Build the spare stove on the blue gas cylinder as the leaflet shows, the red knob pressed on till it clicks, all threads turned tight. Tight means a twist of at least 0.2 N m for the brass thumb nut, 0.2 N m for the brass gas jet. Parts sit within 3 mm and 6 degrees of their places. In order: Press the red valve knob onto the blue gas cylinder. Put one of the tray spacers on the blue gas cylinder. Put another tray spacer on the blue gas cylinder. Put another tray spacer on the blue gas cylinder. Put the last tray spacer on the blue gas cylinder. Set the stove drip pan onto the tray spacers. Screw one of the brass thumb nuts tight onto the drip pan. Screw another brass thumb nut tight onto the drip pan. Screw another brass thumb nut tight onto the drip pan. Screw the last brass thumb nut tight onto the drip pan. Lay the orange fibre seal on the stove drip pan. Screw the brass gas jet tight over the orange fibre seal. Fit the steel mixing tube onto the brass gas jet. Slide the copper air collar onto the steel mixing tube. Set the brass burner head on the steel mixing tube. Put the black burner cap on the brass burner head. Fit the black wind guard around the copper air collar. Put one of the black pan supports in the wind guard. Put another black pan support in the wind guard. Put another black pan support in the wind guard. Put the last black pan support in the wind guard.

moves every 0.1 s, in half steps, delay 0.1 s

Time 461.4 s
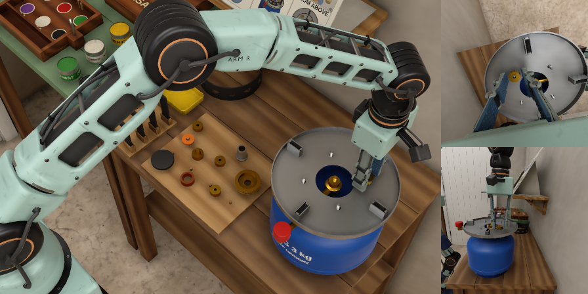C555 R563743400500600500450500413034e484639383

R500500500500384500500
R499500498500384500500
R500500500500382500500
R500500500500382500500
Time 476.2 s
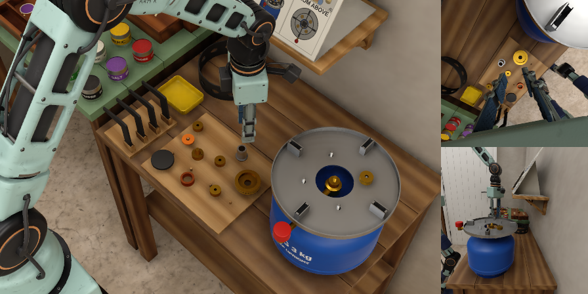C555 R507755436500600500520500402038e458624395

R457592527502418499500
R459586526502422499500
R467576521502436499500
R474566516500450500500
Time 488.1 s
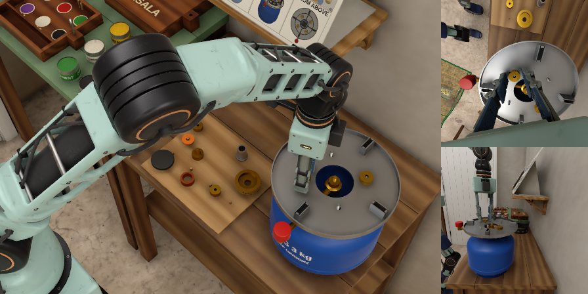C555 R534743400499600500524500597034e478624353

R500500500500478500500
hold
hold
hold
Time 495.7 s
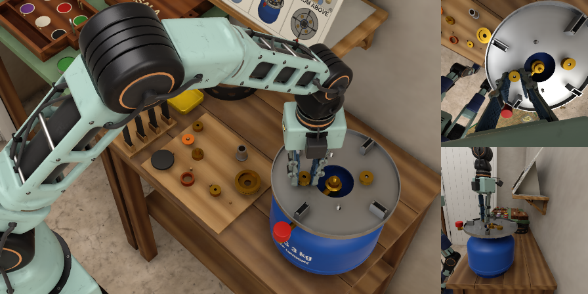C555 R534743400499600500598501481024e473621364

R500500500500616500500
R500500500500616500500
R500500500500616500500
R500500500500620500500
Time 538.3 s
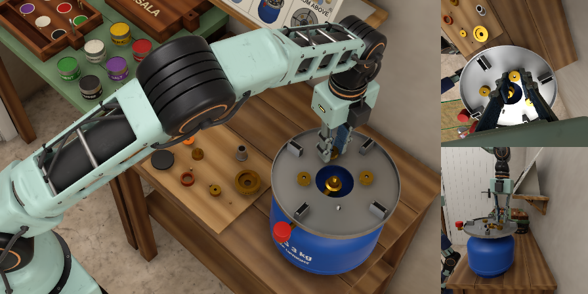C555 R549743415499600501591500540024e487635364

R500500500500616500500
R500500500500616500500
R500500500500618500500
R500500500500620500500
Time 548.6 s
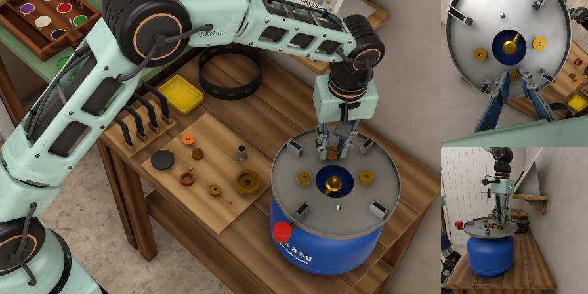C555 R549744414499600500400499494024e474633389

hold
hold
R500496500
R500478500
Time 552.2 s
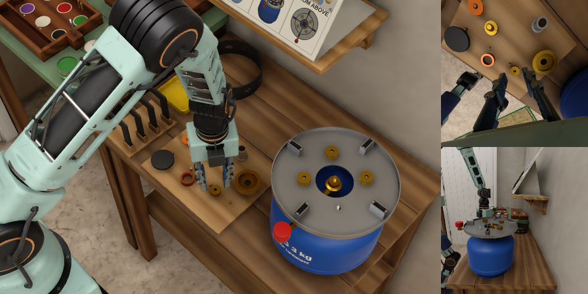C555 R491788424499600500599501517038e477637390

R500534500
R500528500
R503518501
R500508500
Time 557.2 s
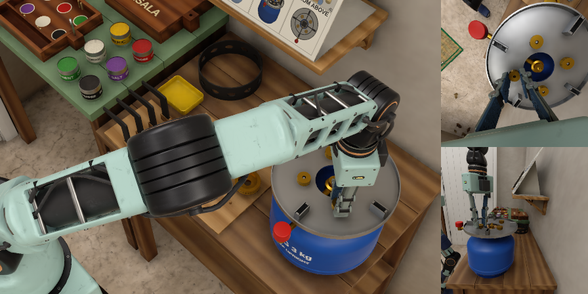C555 R549742386499600501497499600024e487634337

R500502500500550500500
R500502500500598500500e491488523
R500502500500616500500
R500502500500616500500
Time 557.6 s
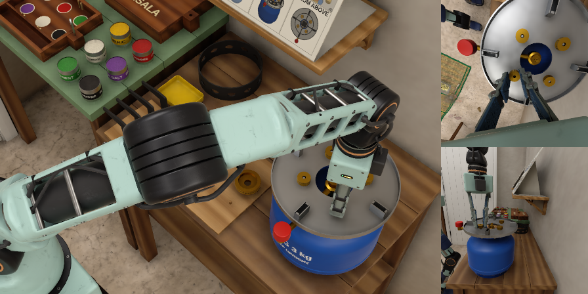C555 R549742386499600501543500590024e486633339

R500502500498618501500
R500502500498618501500
R500502500500618500500
R500502500500616500500
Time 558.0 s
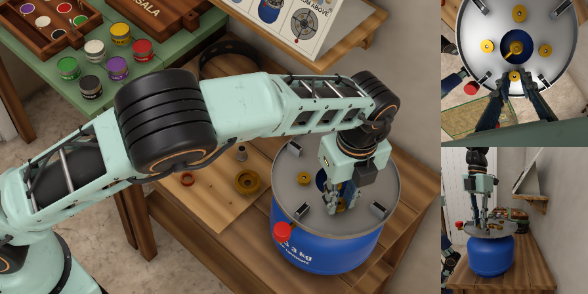C555 R549742386499600501599500512024e482628348

R500502500498618501500
R500502500498616501500
R500502500500616500500e492494529
R500502500500618500500
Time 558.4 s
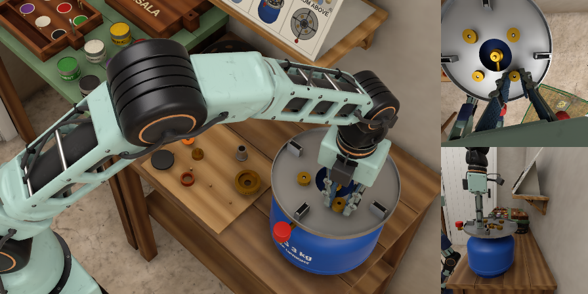C555 R549743386499600500579501439024e481627354

R500502500500618500500
R500502500500618500500
R501502502500616500500
R501500502500616500500
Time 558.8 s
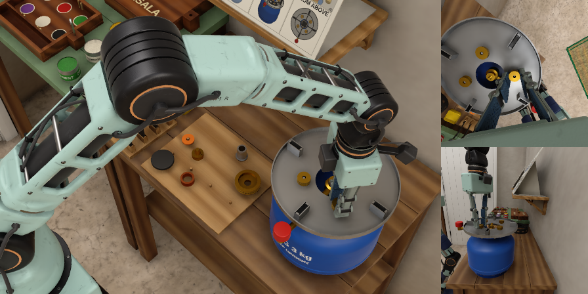C555 R549743386500600500491500400024e478625363

R501500502500618500500
R500500500500620500500e496500527
R500500500500620500500
R500500500500616500500
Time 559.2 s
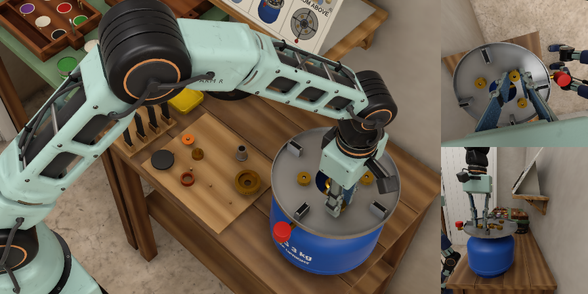C555 R549743386500600500423500436024e476625368

R500500500500616500500
R500500500498618501500
R500500500498616501500
R500500500498618501500
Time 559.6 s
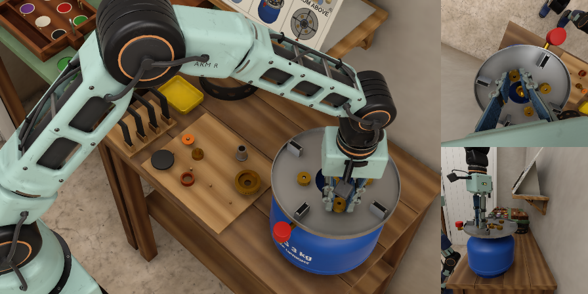C555 R549743386499600500402499519024e475626375

R500500500500618500500
R500502500500612500510
R500502500500570500500
hold
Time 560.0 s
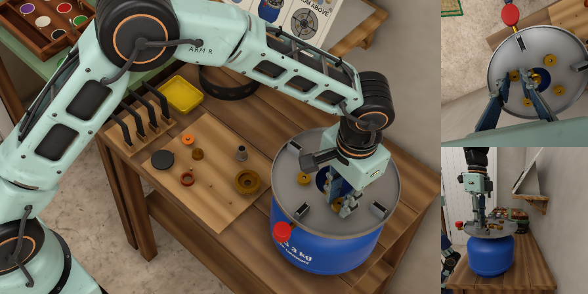C555 R549743385500600500447499585026e473627382

R501500497
R500500500498492501500
R500500500498452501500
R500500500500410500500e507490467
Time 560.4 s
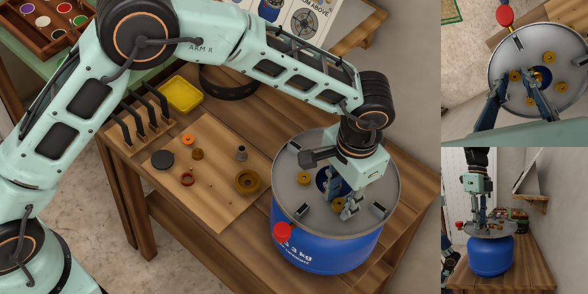C555 R549743386499600499439500579034e473628382

R501498497502390499500
R500500500502388499500
R499500503500386500500
R500500500500386500500
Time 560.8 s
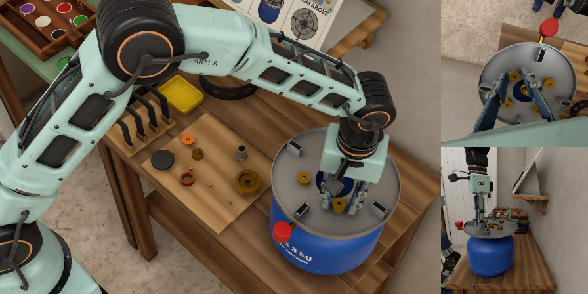C555 R549743386499600500401499517034e474626376

R502500499500386500500
R500500500500384500500
R500500500500388500500
R500500500500390500500
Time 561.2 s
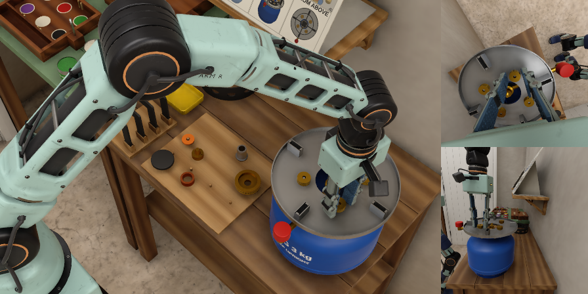C555 R549743386500600500423500436034e476625370

R500500500501388502500
R500500500501386502500e511502462
R500500500500388500500
R500500500500388500500
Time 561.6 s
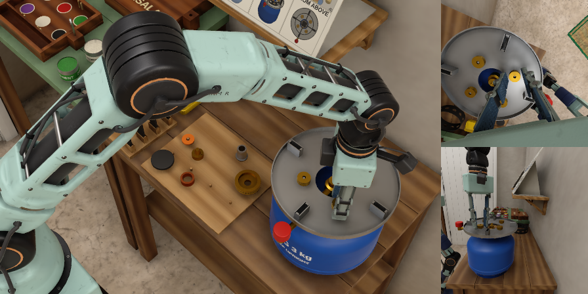C555 R549743386499600500509500400034e479625361

R498500501500390500500
R500500500500390500500
R500500500500386500500
R500502500501386502500
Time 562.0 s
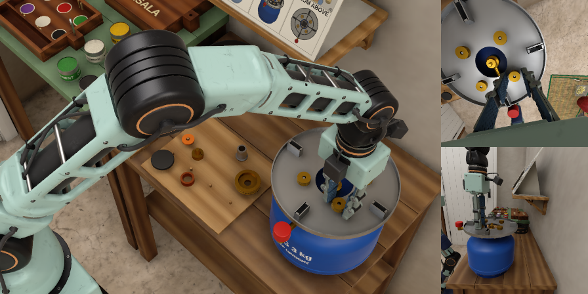C555 R549743386500600500574500433034e480626356

R500502500501388502500e514512463
R500500500500386500500
R500500500500386500500
R500500500500388500500
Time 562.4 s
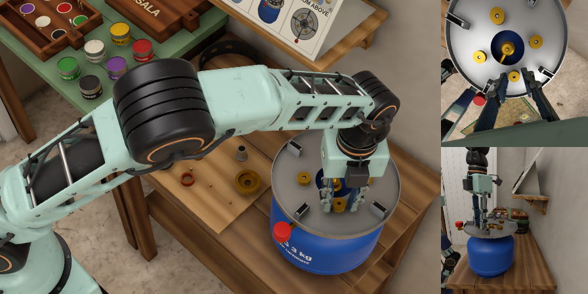C555 R549743386499600500599501512034e482628349

R502500499500388500500
R500500500500386500500e514518463
R500500500500390500500
R499500498500396500466
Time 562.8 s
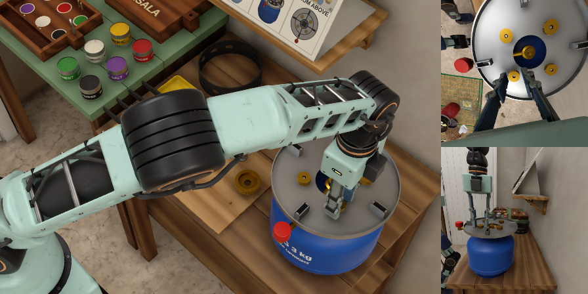C555 R549743386499600500547500588034e486632340

R500500500500436500500
R498502501500476500500
hold
hold
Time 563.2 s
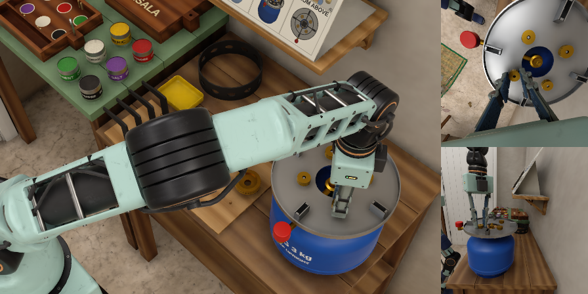C555 R549743386500600500519500598025e486633338

hold
R500500500501510502500
R500500500501550502500
R498500501500592500500
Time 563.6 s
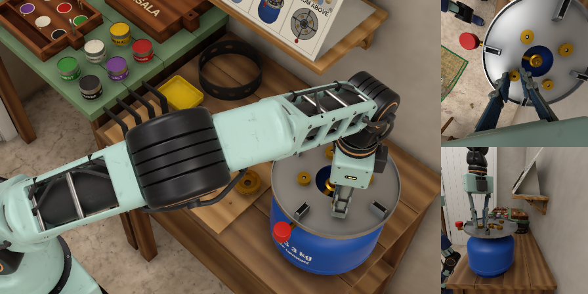C555 R549743386499600500527500596024e486633338

R498500501499612498500
R498500501500620500500
R500500500500618500500
R501500502500618500500
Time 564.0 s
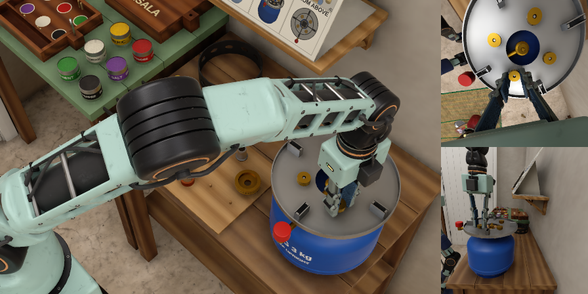C555 R549743386499600501590500544024e484630345

R501500502500618500500e491492531
R501500502500616500500
R501500502500618500500
R501500502500618500500
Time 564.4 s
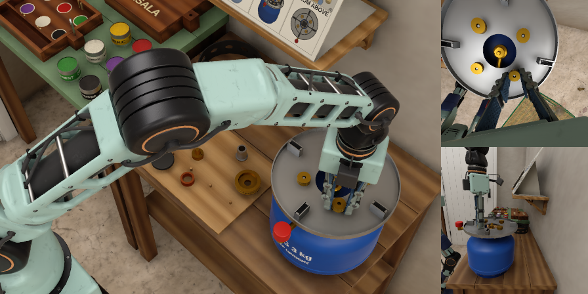C555 R549743385499600501590501457024e481627352

R501500502500616500500
R503500501500618500500
R503500501500620500500
R503500501500618500500e493498526
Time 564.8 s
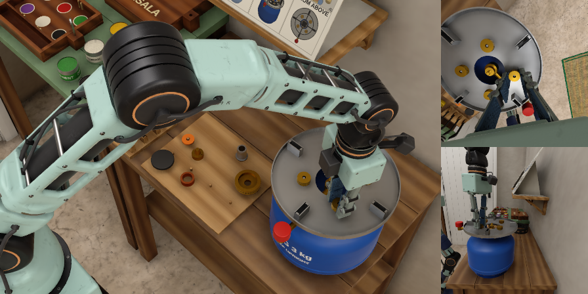C555 R549743386499600500524500403024e479626359

R503500501500618500500
R502500499500618500500
R502500499499618498500
R502500499499618498500
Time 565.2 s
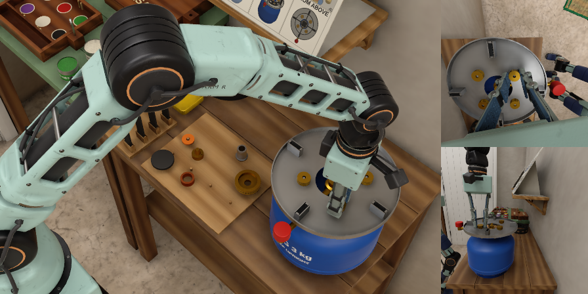C555 R549743386499600501440500420024e477625366

R502500499500620500500
R502500499498618501500
R502500499498618501500
R500500500498618501500
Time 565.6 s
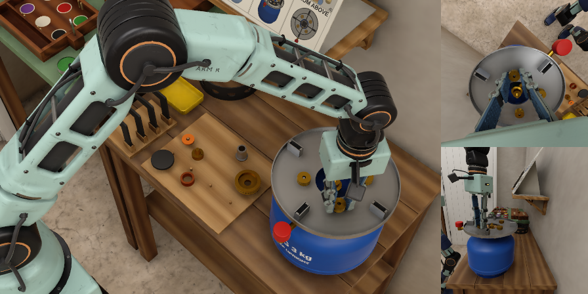C555 R549743386499600500400499508024e475626375

R499500498497618499500
R499500498498610501500e493504526
R499500498500568500500
hold
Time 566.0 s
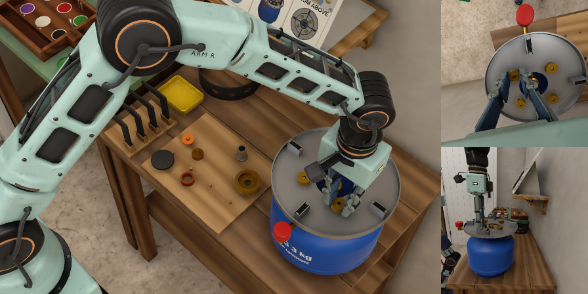C555 R549743386499600500429500571024e473627380

R500500500500504500500
hold
hold
R500500500498500501510
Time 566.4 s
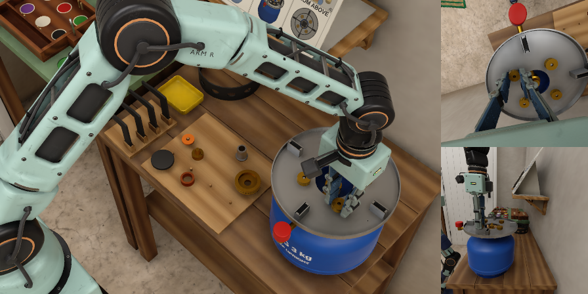C555 R549743386500600500433500574024e473627380

hold
hold
hold
R499500498500490500500
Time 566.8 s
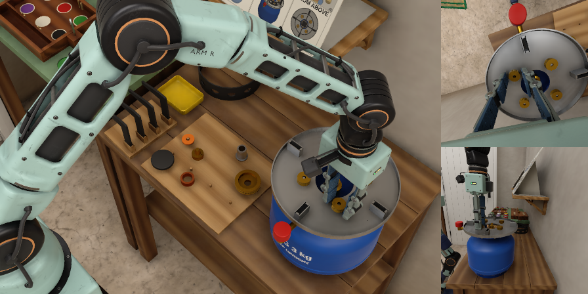C555 R549743386499600499433500574034e473627381

R500500500500450500500
R500500500500406500500
R500500500500386500500
R500500500500384500500
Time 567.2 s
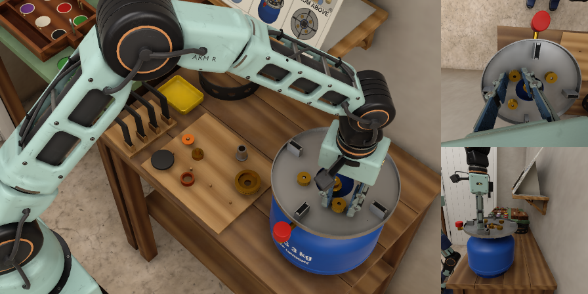C555 R549743385500600499406500534034e474627378

R500500500501384502500
R500500500501382502500
R500500500502382499500
R500500500502380499500
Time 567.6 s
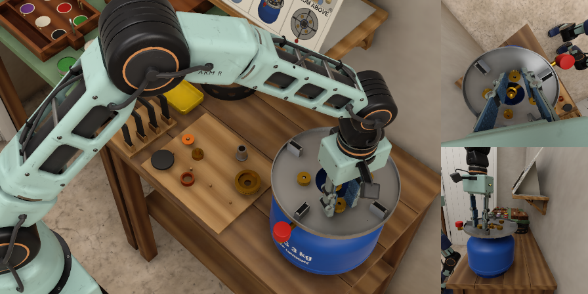C555 R549743386500600500420500440034e476625369

R500500500500382500500e511500462
R500500500498384501500
R500500500500384500500
R498500501501382502500
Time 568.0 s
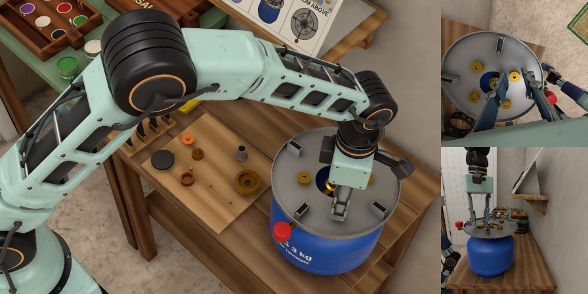C555 R549743386500600500486500401034e478625364

R499500498501384502500
R500500500500382500500
R500500500500384500500
R500500500500382500500
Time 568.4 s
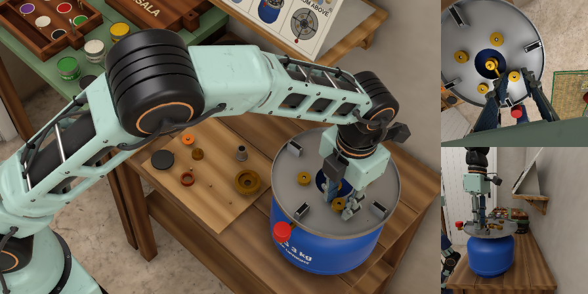C555 R549743386499600500575500434034e480626355

R500502500500382500500e513512461
R500502500500382500500
R500500500500382500500
R500500500500380500500
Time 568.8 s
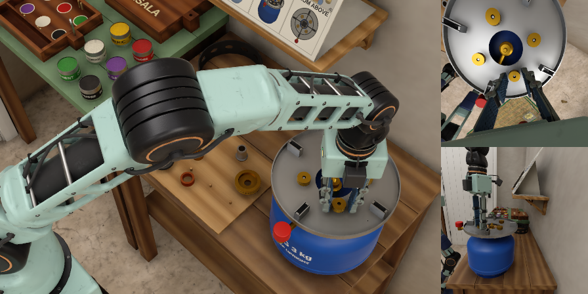C555 R549743386500600500600500507034e482628349

R500500500500384500500
R500500500500384500500
R500500500500384500500
R500500500500392500466e515520466
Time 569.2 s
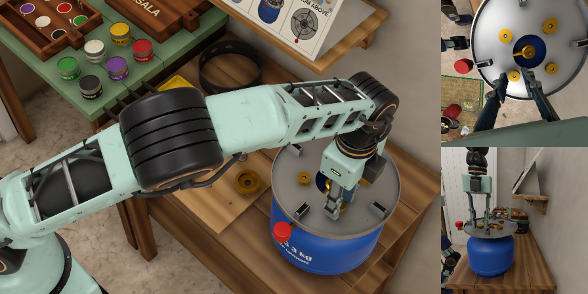C555 R549743386500600500557500582034e485631342

R500502500500432500500
R500500500500478500500
hold
R498500501500508500500
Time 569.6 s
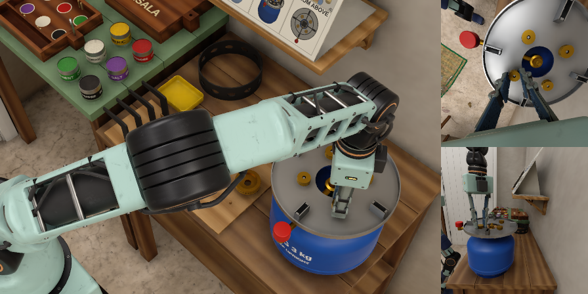C555 R549743386500600501519500598024e486633338

R498500501500550500500
R498500501501594502500
R498500501501614502500
R498500501500618500500
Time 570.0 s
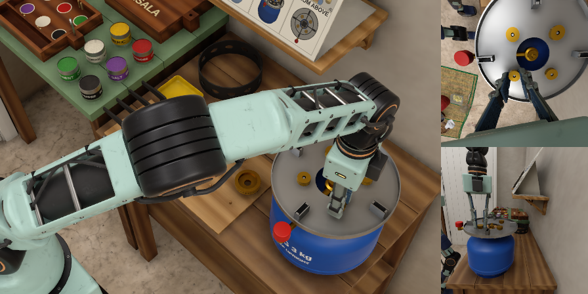C555 R549743386499600501562500578024e485632341

R498500501498616501500
R499500503498618501500
R501500502500618500500
R501500502500616500500e491492527
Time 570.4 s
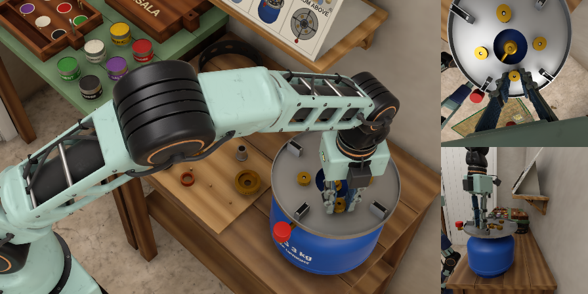C555 R549743385499600500599501489024e482628350

R501500502500616500500
R501500502500618500500
R501500502500616500500
R501500502500616500500
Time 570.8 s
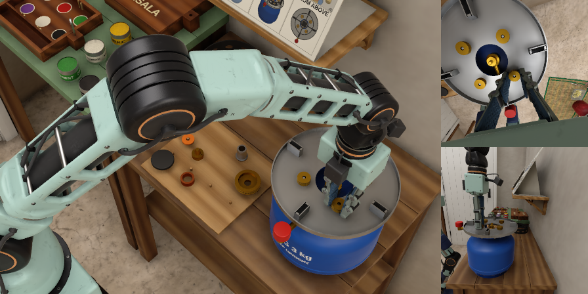C555 R549743385499600500563501422024e480626355

R503500501500616500500
R503500501500616500500
R502500499500620500500
R502500499499616498500
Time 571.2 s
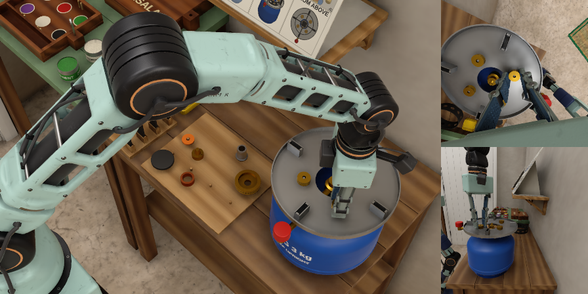C555 R549743386499600501479500402024e478625363

R502500499497614499500
R502500499498616501500e493500526
R502500499500618500500
R502500499500618500500
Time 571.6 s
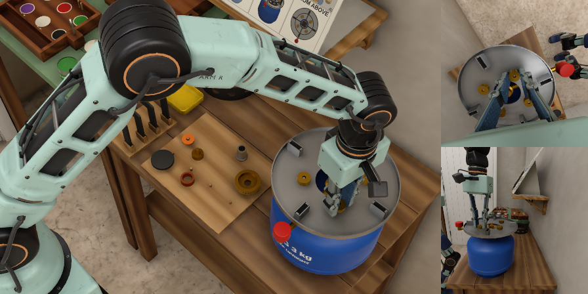C555 R549743386499600500411499454024e476625369

R501500497498618501500
R499500498498618501500
R499500498498620501500
R499500498498612501510
